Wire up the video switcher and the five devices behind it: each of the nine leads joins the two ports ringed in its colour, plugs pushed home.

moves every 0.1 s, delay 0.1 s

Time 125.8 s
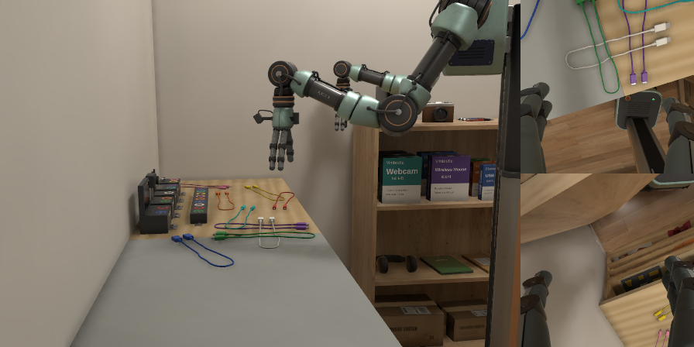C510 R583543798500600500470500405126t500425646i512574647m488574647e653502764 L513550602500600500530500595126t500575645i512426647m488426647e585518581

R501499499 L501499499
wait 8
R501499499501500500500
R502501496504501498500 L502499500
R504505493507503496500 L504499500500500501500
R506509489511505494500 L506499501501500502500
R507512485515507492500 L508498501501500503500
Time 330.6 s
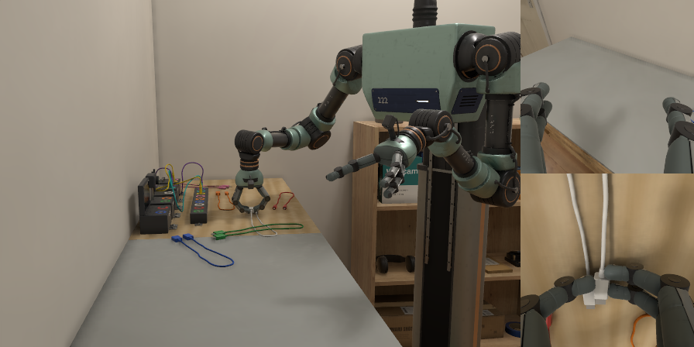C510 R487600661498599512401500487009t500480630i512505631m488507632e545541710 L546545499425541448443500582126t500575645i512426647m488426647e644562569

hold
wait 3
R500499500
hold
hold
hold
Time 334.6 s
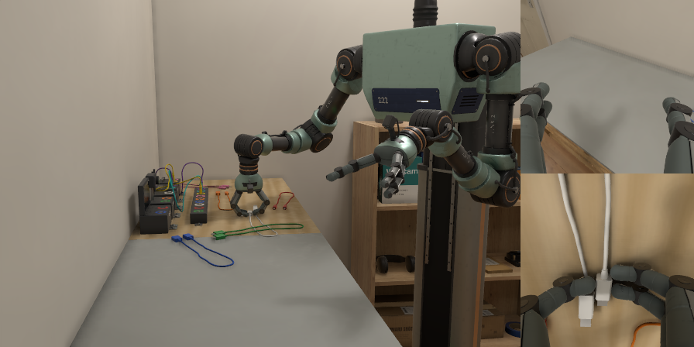C510 R487603661498599512401500486014t500479628i512510630m488510631e546543708 L546545499425541448443500582126t500575645i512426647m488426647e644562569

Ri500495500m500499499
Ri500495500m500501499
Ri500498500
Rt500504500m500497499
Rt500506500i500499499m500495499
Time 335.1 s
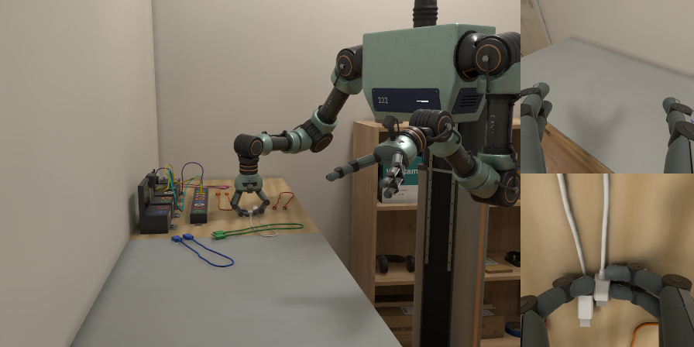C510 R487603661498599512401500486012t500479628i512506630m488509630e546543708 L546545499425541448443500582126t500575645i512426647m488426647e644562569

R502502501t500507499i500498498m500494498
R501499501i500497498
R501496500t500506499
R501492500
R501490500t500506498i500496498m500494497
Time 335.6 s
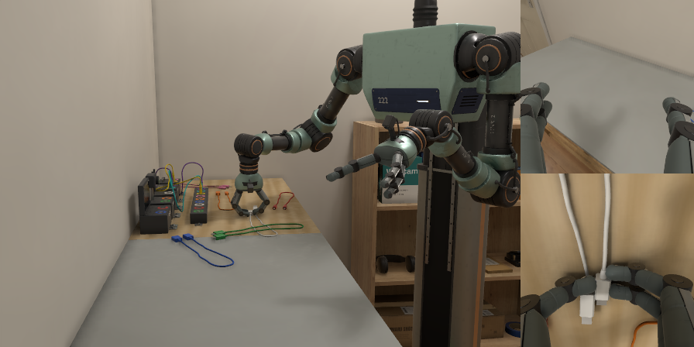C510 R487602661498599512401500487009t500481629i512507630m488508631e545542709 L546545499425541448443500582126t500575645i512426647m488426647e644562569

R501492501
hold
R501498500
hold
R500499500
R495499503
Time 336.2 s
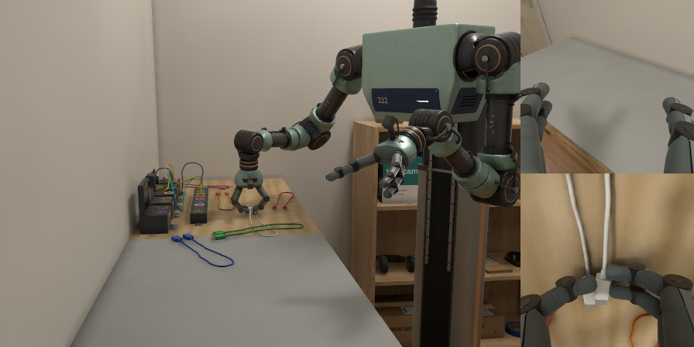C510 R487600661498599512401500487009t500481629i512507631m488509631e544541710 L546545499425541448443500582126t500575645i512426647m488426647e644562569

R489499507500501500500
R484499510500502500500
R481500511
R478500512500502500500
R475500513
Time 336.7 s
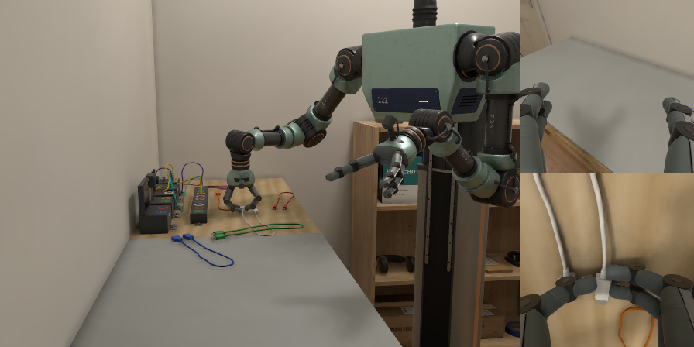C510 R478601666499599512401500489009t500481629i512507631m488509631e539538710 L546545499425541448443500582126t500575645i512426647m488426647e645562569

R478499513500502501500
R483500511
R491502506
R497504502
R501504499
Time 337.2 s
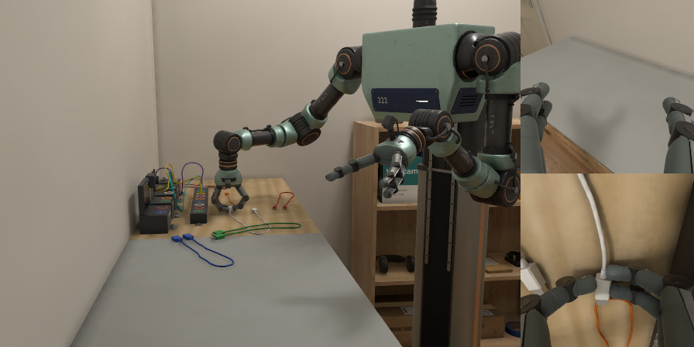C510 R470602670499599512400500491009t500481629i512507631m488509631e536537708 L546545499425541448443500582126t500575645i512426647m488426647e645562569

R501503499
hold
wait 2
Rt500505498i500497498m500495497
Rt500502499i500504499m500502498
Rt500498500i500511500m500509499
